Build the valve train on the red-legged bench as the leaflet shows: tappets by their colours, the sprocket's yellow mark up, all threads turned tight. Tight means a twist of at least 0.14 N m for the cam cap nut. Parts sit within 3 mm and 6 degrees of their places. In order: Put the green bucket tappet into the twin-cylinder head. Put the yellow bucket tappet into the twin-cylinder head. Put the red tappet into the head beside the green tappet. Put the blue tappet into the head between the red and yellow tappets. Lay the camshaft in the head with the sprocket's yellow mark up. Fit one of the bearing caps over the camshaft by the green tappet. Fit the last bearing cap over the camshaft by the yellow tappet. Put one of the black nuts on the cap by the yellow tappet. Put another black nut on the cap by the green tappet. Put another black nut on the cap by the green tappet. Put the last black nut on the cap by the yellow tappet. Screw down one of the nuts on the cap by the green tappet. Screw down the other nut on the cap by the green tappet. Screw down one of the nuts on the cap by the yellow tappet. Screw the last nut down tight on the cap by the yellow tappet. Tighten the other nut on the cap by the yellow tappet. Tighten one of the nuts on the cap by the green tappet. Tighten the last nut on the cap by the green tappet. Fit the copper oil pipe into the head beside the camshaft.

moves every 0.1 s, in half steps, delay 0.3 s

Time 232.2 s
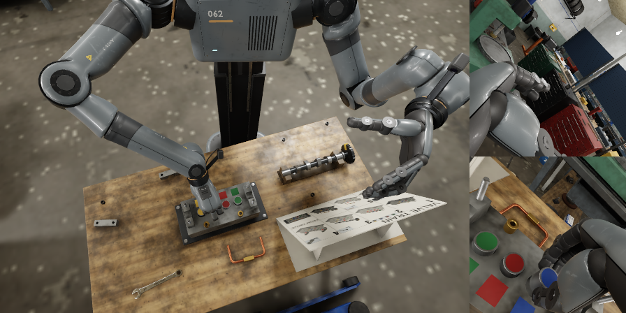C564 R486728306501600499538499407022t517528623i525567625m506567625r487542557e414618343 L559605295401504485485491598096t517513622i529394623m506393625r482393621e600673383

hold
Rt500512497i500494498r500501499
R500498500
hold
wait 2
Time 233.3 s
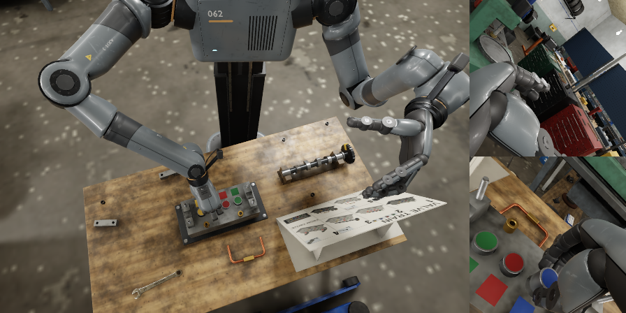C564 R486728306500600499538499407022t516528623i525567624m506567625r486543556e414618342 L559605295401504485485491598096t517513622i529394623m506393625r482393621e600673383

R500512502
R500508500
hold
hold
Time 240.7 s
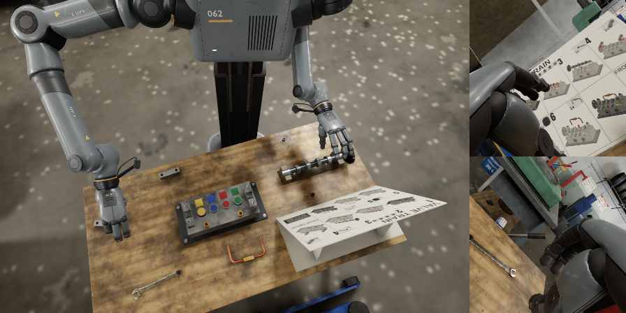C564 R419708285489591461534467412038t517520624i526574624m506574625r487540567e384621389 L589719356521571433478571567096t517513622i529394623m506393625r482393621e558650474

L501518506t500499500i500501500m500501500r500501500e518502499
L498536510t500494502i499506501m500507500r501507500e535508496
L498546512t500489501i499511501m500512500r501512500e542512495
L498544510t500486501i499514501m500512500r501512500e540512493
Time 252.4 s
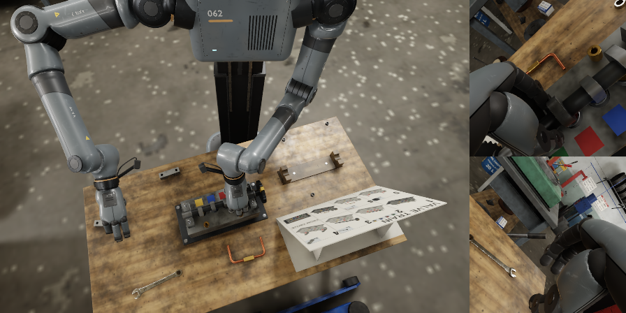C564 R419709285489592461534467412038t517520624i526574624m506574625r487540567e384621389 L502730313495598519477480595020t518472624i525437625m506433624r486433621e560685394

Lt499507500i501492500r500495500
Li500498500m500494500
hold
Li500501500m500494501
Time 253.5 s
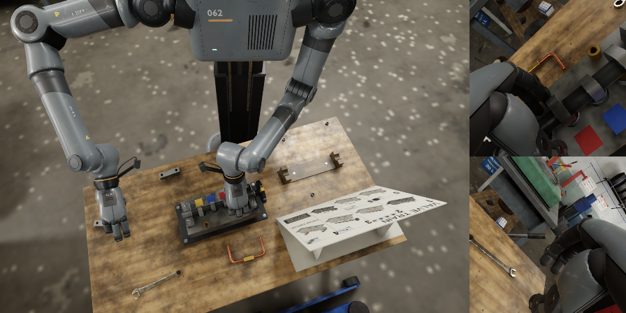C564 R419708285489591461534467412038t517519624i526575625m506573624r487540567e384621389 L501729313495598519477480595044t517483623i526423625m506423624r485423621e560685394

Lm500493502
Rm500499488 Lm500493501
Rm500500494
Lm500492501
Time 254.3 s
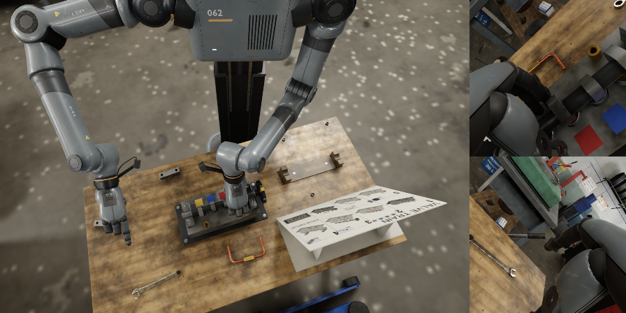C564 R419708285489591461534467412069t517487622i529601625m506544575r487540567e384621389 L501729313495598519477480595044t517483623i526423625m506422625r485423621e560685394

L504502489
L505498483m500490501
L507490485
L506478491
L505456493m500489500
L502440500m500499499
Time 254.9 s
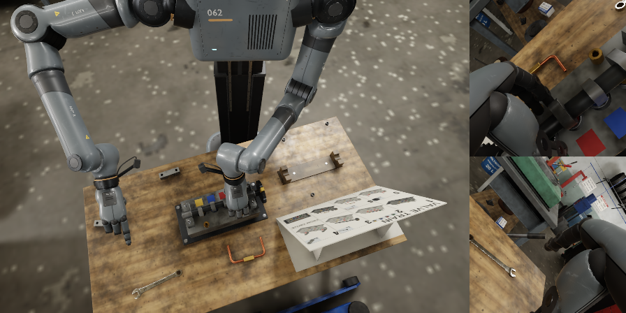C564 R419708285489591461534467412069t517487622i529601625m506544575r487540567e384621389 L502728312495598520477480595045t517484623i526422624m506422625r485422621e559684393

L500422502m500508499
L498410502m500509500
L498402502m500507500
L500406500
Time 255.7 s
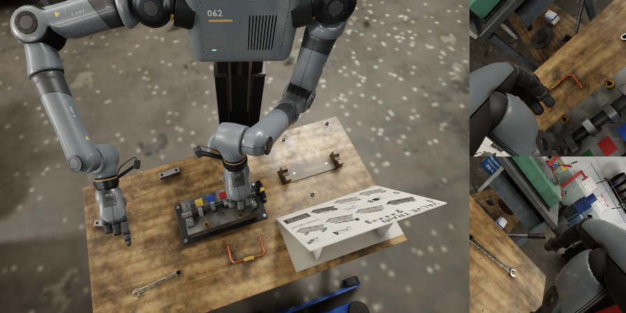C564 R419708285489591461534467412069t517487622i529601625m506544575r487540567e384621389 L502699311495598519477480595046t517484623i526422624m506422625r485422621e557683386

hold
hold
hold
L500502498
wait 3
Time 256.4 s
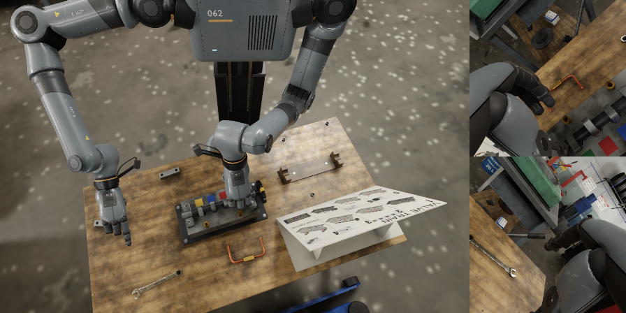C564 R419708285489591461534467412069t517487622i529601625m506544575r487540567e384621389 L502698311495598520477480595046t517484623i526422624m506422625r485422621e556682385

L502500498
L509504494496494501500
L523510484491484503500
L544516471485474503500e508510524
L564522461479466504500e514512535
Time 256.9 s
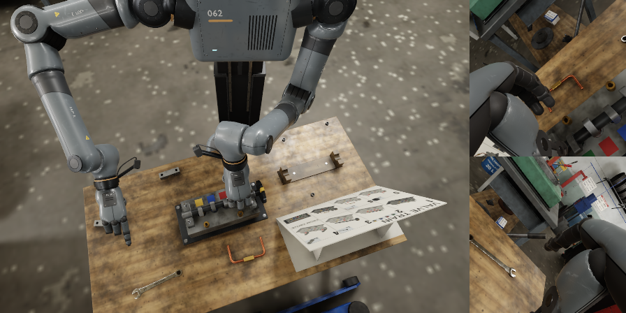C564 R419708285489591461534467412069t517487622i529601625m506544575r487540567e384621389 L503699310495598518476481595046t517484623i526422624m506422625r485422621e556682385

L586526455471458505500e523512543
L611526449463450503500e531512550
L636524454457446502500e536512561
L657518462449446501500e538510572
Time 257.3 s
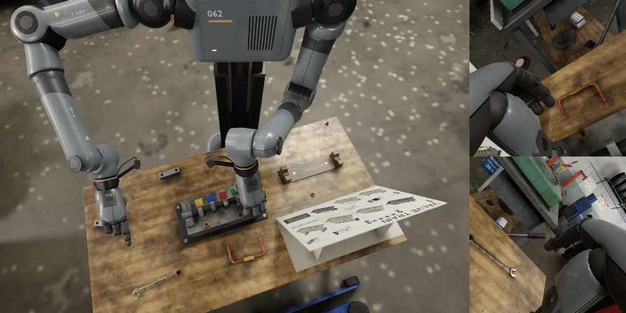C564 R419708285489591461534467412069t517487622i529601625m506544575r487540567e384621389 L515703302489599502454494588046t517484623i526422624m506422625r485422621e560684392

L676508473442450496500e540506580
L689494490435454490500e544498591
L692476508431464487500e545490598
L680460529432478484500e544482604
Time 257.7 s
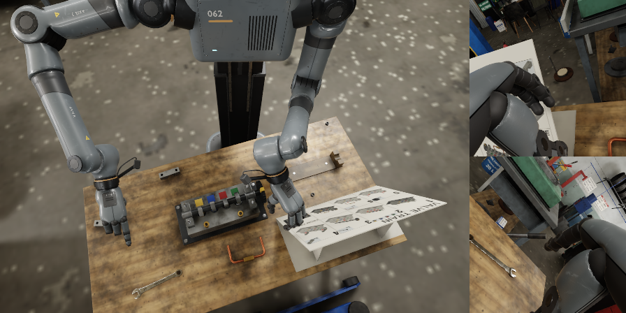C564 R419709285489592461534467412069t517487622i529601625m506544575r487540567e384621389 L548707292495593463424521562046t517484623i526422624m506422625r485422621e567686406

L662448548433492480500e543474608
L631438560440510475500e542464607
L604432568453528469500e542454605
L573436568469542460500e543444597
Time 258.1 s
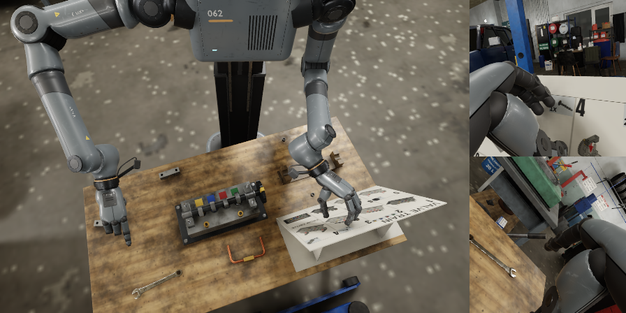C564 R419708285489592461534467412069t517487622i529601625m506544575r487540567e384621389 L583700294512568428419548532046t517484623i526422624m506422625r485422621e575684422

L547448565488550453500e543438587
L525470562509552451500e542436573
L516492558523550449500e540436560
L512510557535546452500e538436550
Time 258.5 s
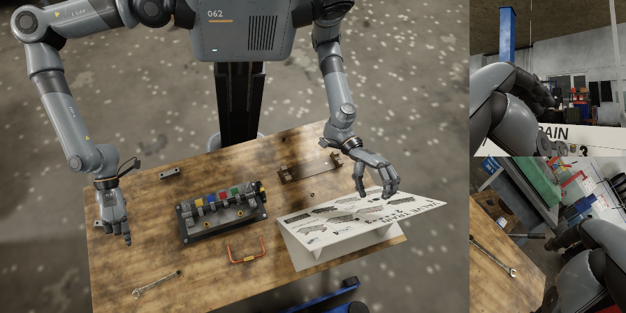C564 R419708285489591461534467412069t517487622i529601625m506544575r487540567e384621389 L603684309503541409446577534046t517484623i526422624m506422625r485422621e587671448

L514522559544538457500e537436543
L523530563550530460500e536436537
L531530565552522463500e531438532
L539528564551512465500e528442525
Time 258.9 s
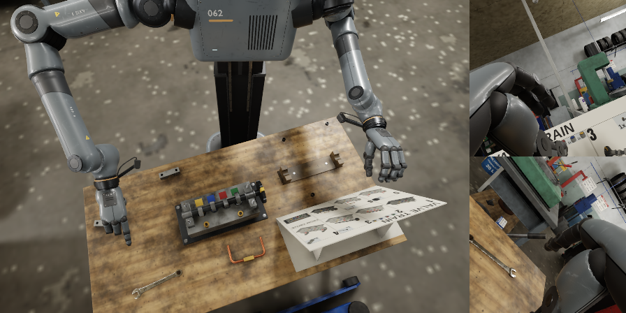C564 R419708285489591461534467412069t517487622i529601625m506544575r487540567e384621389 L606686322491564423491576564046t517484623i526422624m506422625r485422621e595658460

L544522561547506466500e523448520
L543514555540502471500e518456515
L542506548535498474500e516460511
L538502537528496479500e513468508
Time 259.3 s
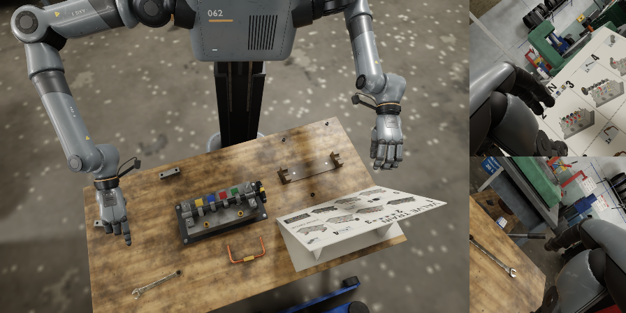C564 R419708285489591461534467412069t517487622i529601625m506544575r487540567e384621389 L614693337504588453516546587046t517484623i526422624m506422625r485422621e602645465

L531498530522496482500e509474506
L521498520515496486500e505484505
L512498510e504492503
L504498503503500496500e502496500
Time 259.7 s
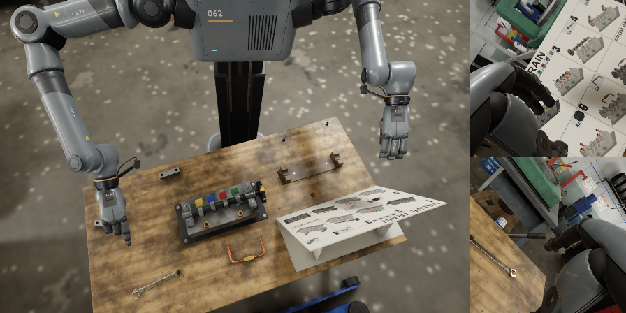C564 R419708285489591461534467412069t517487622i529601625m506544575r487540567e384621389 L622694346520594473520523595046t517484623i526422624m506422625r485422621e605637467

L500500500500500498500
hold
hold
hold
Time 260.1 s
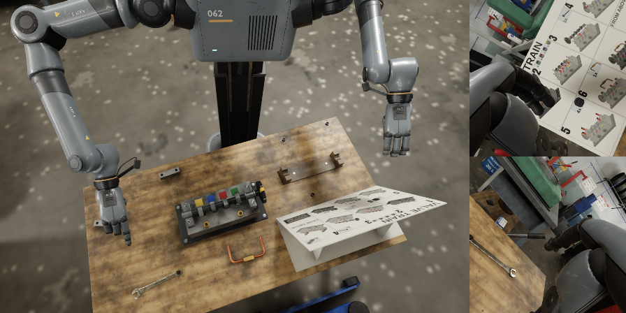C564 R419708285489591461534467412069t517487622i529601625m506544575r487540567e384621389 L624693347524594476520519596046t517484623i526422624m506422625r485422621e605636468

R502500500500500498500
R508500503503500494500
R517502509504502489500
R524504513505504483500
R534504516507504475500
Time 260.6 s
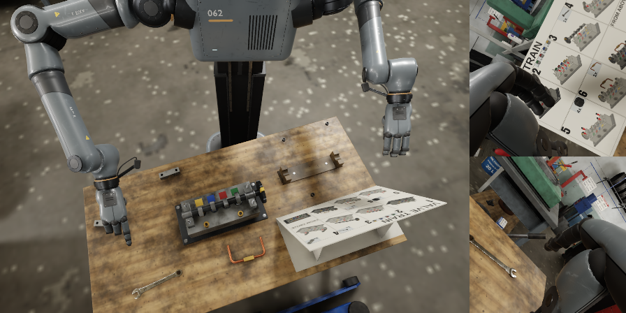C564 R420708286490592462533467412069t517487622i529601625m506544575r487540567e384621389 L624694348524594476520519596046t517484623i526422624m506422625r485422621e605637468

R543500520508506469500
R549498523511508463500
R554496526512508455500
R560490525513510450500
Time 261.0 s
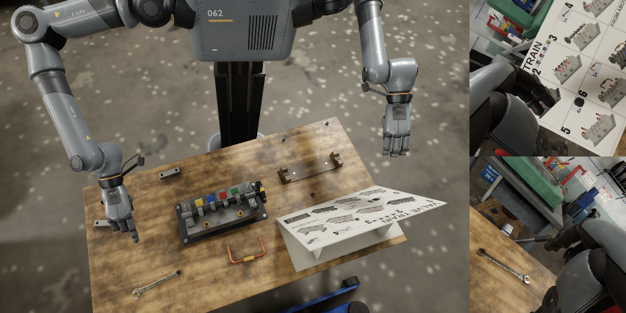C564 R427709289505594466524466409069t517487622i529601625m506544575r487540567e383621390 L624694347524594476520519596046t517484623i526422624m506422625r485422621e605637468

R564482526516514444500
R565472524517516440500
R565464522518518434500
R562454517517522428500
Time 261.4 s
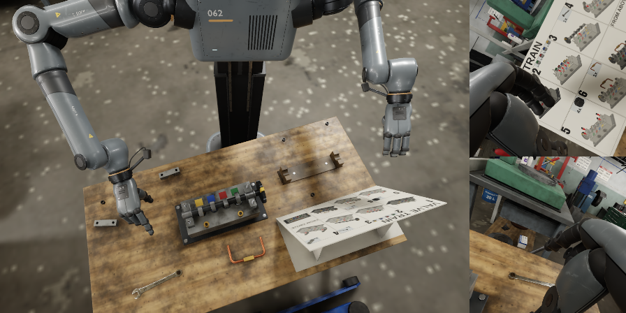C564 R441707294536589474505470405069t517487622i529601625m506544575r487540567e383622391 L624694347524594476520519596046t517484623i526422624m506422625r485422621e605637468

R553446512518526424500e500512512
R542438504518528422500e500510510
R526430492519534418500e500508512
R514428488520536414500e500508512
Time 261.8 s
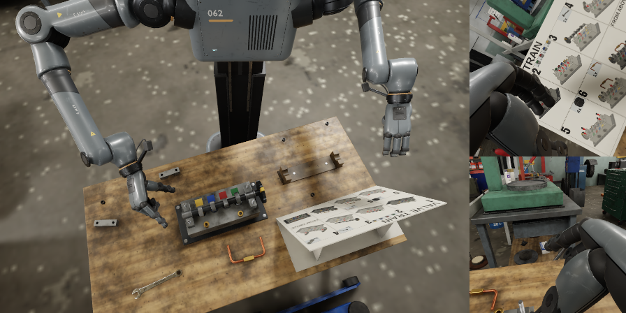C564 R454698298569568476482484403069t517487622i529601625m506544575r487540567e383624393 L624694347524594476520519596046t517484623i526422624m506422625r485422621e605637468

R493430481520540412500e500508512
R470434474520546410500e499508516
R447440470518552410500e499508518
R426456470518554412500e501512518
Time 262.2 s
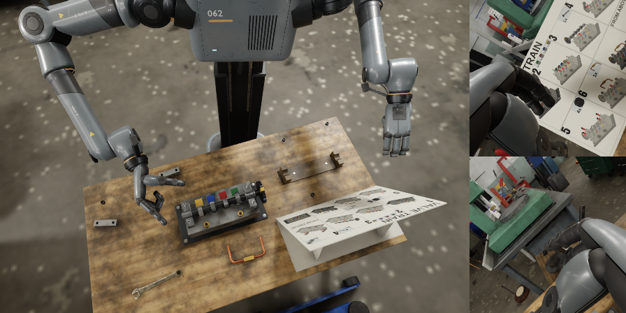C564 R459682296590522461458517411069t517487622i529601625m506544575r487540567e383625396 L624694347524594476520519596046t517484623i526422624m506422625r485422621e605637468

R405472473518560410500e501512518
R390488478516564413500e501512516
R378504488515568417500e501510516
R376518498514570425500e501512516
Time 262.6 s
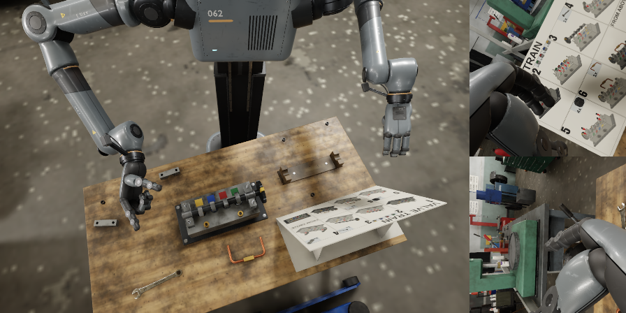C564 R442668288561470426455564438069t517487622i529601625m506544575r487540567e383627401 L624694348524594476520519596046t517484623i526422624m506422625r485422621e605637468

R379530508513572429500e503520517
R387540518514570435500e505526519
R400544526517568440500e505524515
R415548533519564442500e506522511
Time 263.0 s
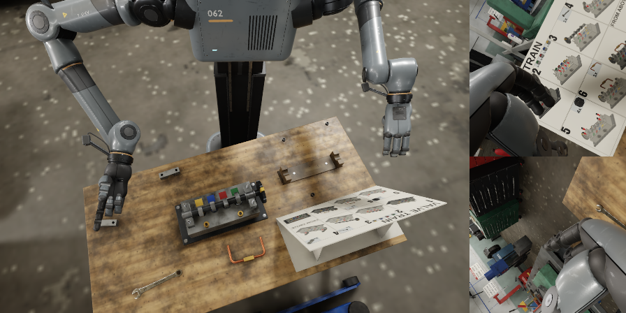C564 R414671287496461408476590463069t517487622i529601625m506544575r487540567e383629404 L624694348524594476520519596046t517484623i526422624m506422625r485422621e605637468

R434552537520560447500e508530512
R452556542524556447500e510534512
R473556546528548448500e510530510
R491554551530542448500e510528510
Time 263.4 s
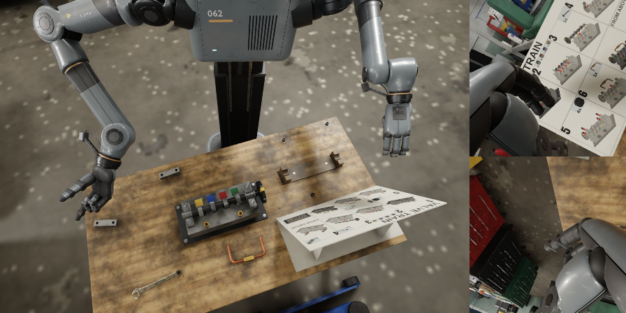C564 R393682294442486420504598481069t517487622i529601625m506544575r487540567e384634408 L624694347524594476520519596046t517484623i526422624m506422625r485422621e605637468

R506554554530538448500e510528512
R523550555529532450500e512528510
R537546555531526451500e512528510
R547538555531522451500e512526510
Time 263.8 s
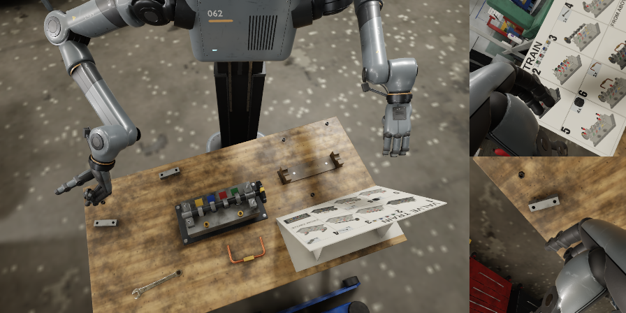C564 R389695306422527444537593494069t517487622i529601625m506544575r487540567e386640410 L624694347524594476520519596046t517484623i526422624m506422625r485422621e605637468

R557530555531518451500e512524510
R562520552529512452500e512522510
R564512548527508454500e510520512
R565504546524504456500e510518510
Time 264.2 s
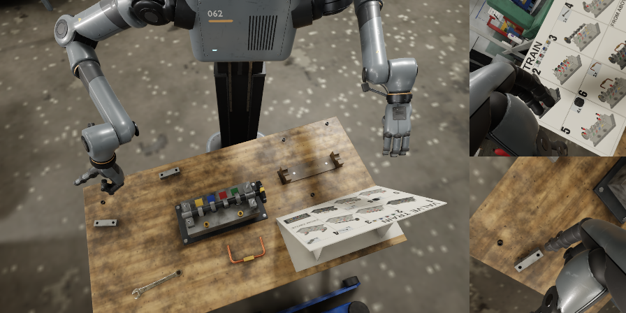C564 R399705319431565467567574504069t517487622i529601625m506544575r487540567e389646413 L624694347524594476520519596046t517484623i526422624m506422625r485422621e605637468

R565496544524502460500e510516510
R562490540521500461500e510516510
R559486535519498463500
R553482534516496466500
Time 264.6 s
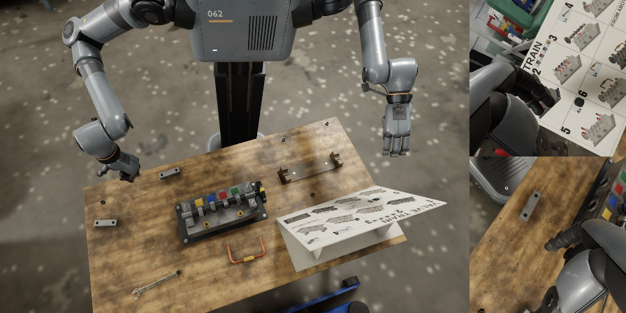C564 R414707330456588483588547513069t517487622i529601625m506544575r487540567e391649416 L624694348524594476520519596046t517484623i526422624m506422625r485422621e605637468

R547480531514496470500
R542480526511496474500
R536478523509496475500
R529480519508496479500
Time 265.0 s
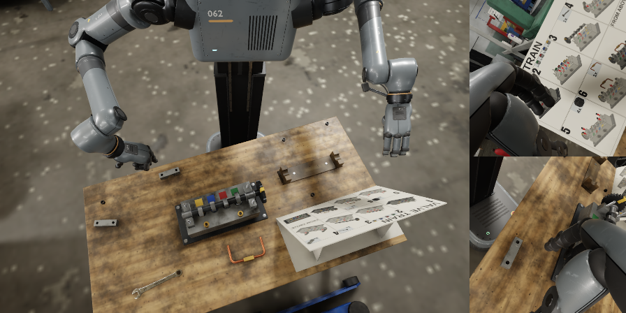C564 R427704338479598493596522519069t517487622i529601625m506544575r487540567e393652418 L624694347524594476520519596046t517484623i526422624m506422625r485422621e605637468

R523482516507496483500
R518486513504496487500
R513490508504498491500
R507494505503498494500
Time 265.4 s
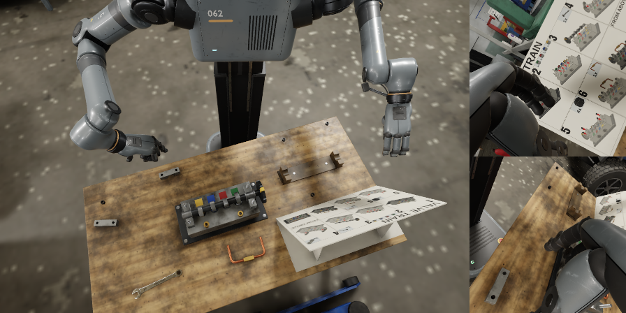C564 R434700342495600498597505523069t517487622i529601625m506544575r487540567e394654419 L624694348524594476520519596046t517484623i526422624m506422625r485422621e605637468

R504498503
hold
hold
R500530500
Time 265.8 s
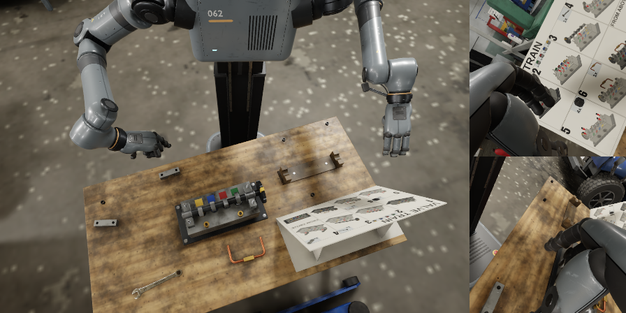C564 R437698344500600500597500525069t517487622i529601625m506544575r487540567e395654420 L624694347524594476520519596046t517484623i526422624m506422625r485422621e605637468

R502560502
R501574504500502500500
R502574502
R502574502
R502572502
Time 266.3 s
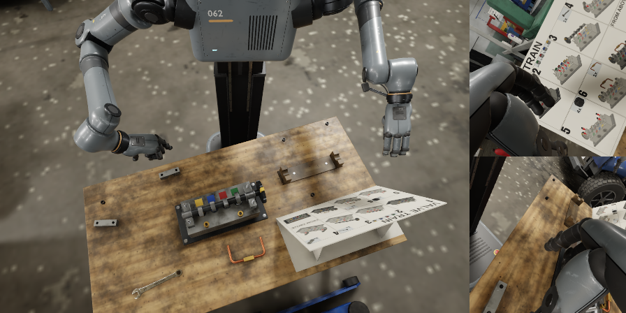C564 R437707344500600500597500524069t517487622i529601625m506544575r487540567e396656420 L624694348524594476520519596046t517484623i526422624m506422625r485422621e605637468

R501572504
R501572504
R502572502498502500500
R502568502
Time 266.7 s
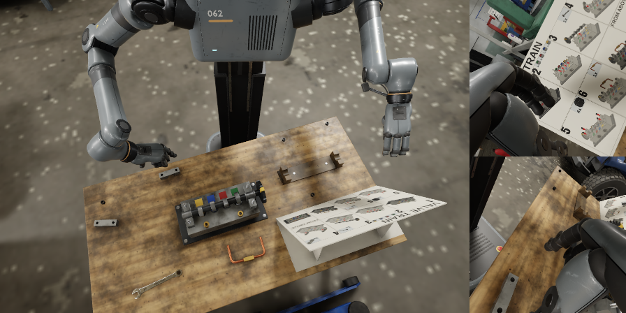C564 R437723345500600501597500524069t517487622i529601625m506544575r487540567e399660420 L624694347524594476520519596046t517484623i526422624m506422625r485422621e605637468

R502542502
hold
R500500500
hold
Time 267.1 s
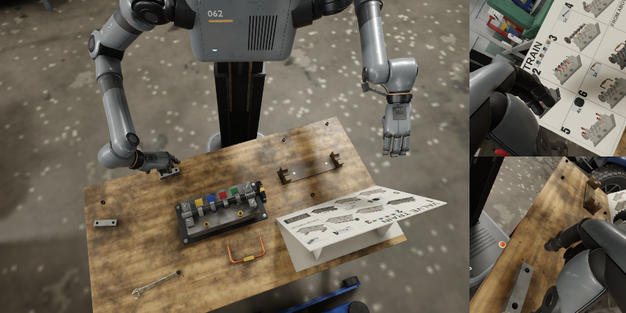C564 R437737345500600500597500523069t517487622i529601625m506544575r487540567e402663419 L624694347524594476520519596046t517484623i526422624m506422625r485422621e605637468

R500502500
R506522501
R510542502
R512548502
R508544501
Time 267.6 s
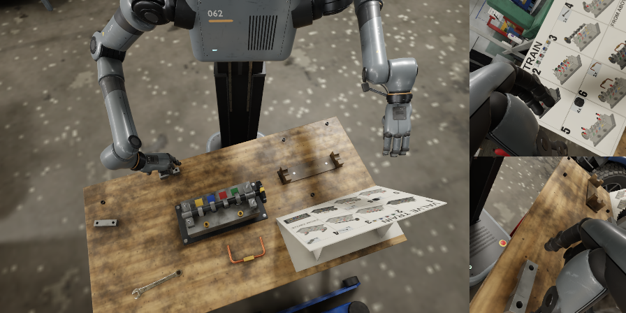C564 R437738345500600500597500523069t517487622i529601625m506544575r487540567e402663419 L624694348524594476520519596046t517484623i526422624m506422625r485422621e605637468

R504536499
R502530500
R500518502
R500506500
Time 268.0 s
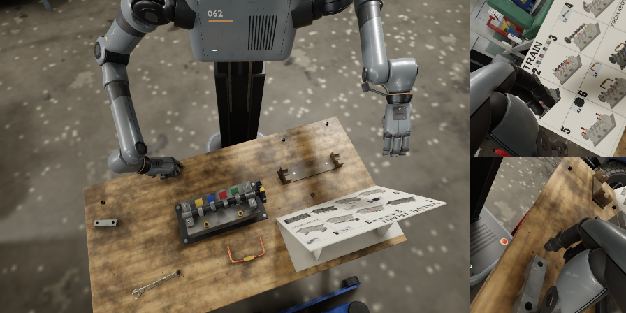C564 R439747346500600500597500523069t517487622i529601625m506544575r487540567e405667417 L624694347524594476520519596046t517484623i526422624m506422625r485422621e605637468

hold
Rt500503501i500499500
Rt500505501i500497500
Ri500497500
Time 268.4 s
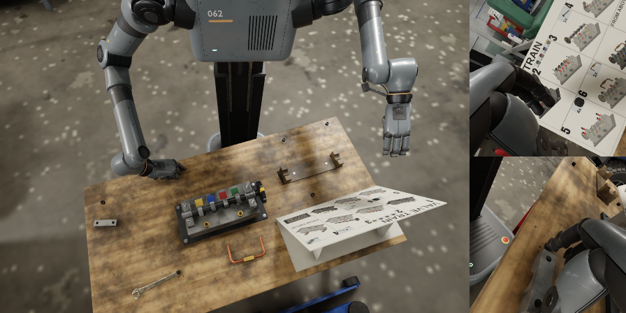C564 R439752346500600500597500523069t517487622i529601625m506544575r487540567e406668416 L624694348524594476520519596046t517484623i526422624m506422625r485422621e605637468

Rt500506501i500500499
Rt500508501i500502499
Ri500503498
Rt500504501i501504499
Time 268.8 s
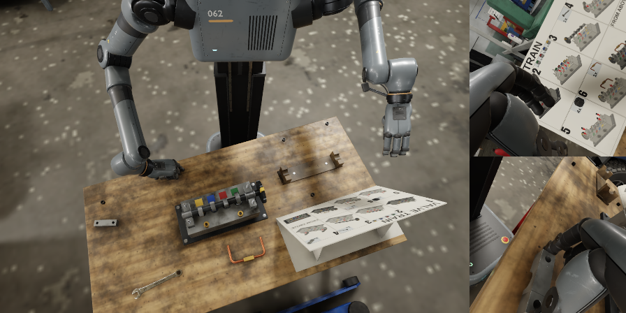C564 R439752346500600500597500523060t517492623i528594627m506544575r487540567e406668416 L624694347524594476520519596046t517484623i526422624m506422625r485422621e605637468

Rt500508502i500497501m500500498r500500498
Rt500514502i499490501m500500497r500500497
Rt500515502i499488502m500500497
Rt501513501i499489501m500500497r500500497
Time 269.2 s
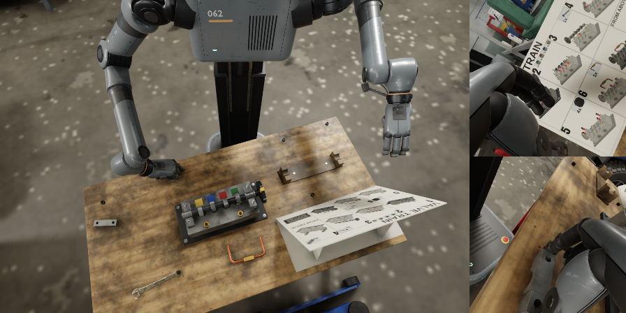C564 R439752346500600500597500523057t517496624i528595627m506544575r487540567e406668416 L624694347524594476520519596046t517484623i526422624m506422625r485422621e605637468

R500492500i500489501m500500497r500500497
R500482500m500500497r500500497e501498506
R500468500t502512501m500500497r500500497e496494509
R500460502m500500497r500500497e490490510
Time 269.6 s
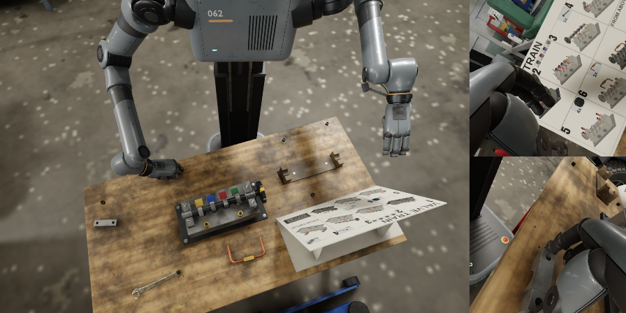C564 R439751346500600500597500523051t516500624i528592627m506544571r487540563e406668416 L624694347524594476520519596046t517484623i526422624m506422625r485422621e605637468

R500470502
R500488500502500500500i499489501m500500497r500501498
hold
hold
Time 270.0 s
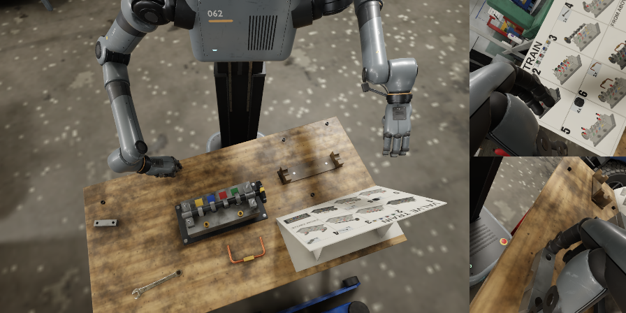C564 R439745346500600500597500523051t516500624i528592627m506544567r487540559e405666418 L624694347524594476520519596046t517484623i526422624m506422625r485422621e605637468

Rm500501498r500501499
hold
R504486499500502500500
R511462496500504500500
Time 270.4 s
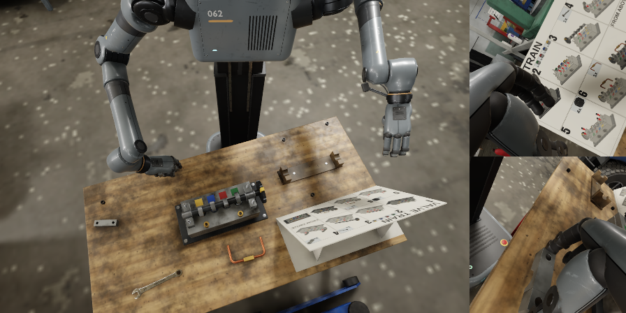C564 R439744346500600501597500523051t516500624i528592627m506544565r487541558e405666418 L624694347524594476520519596046t517484623i526422624m506422625r485422621e605637468

R524436492500510500500
R541416485500520500500
R559410478500534500500
R570418472500544500500
